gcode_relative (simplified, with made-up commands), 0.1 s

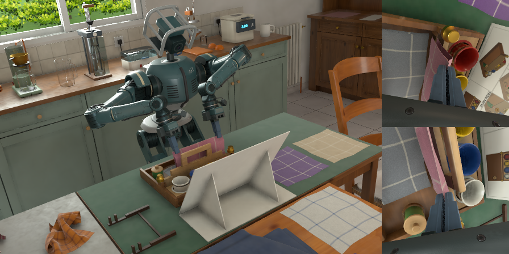R 503 -283 155, 38 6 -92, 93 0 38, 2. L 505 -68 154, 37 -5 -93, 93 1 37, 2. Base. Camera 1785 -967 901, -78 47 -41, 54 83 -9

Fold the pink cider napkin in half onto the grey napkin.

T1 G91 G1 X0.3 Y-0.6 Z-3.1 A0.0 B0.0 C0.0 S0.0
T2 G91 G1 X0.1 Y0.1 Z-3.7 A0.0 B0.0 C0.0 S0.0
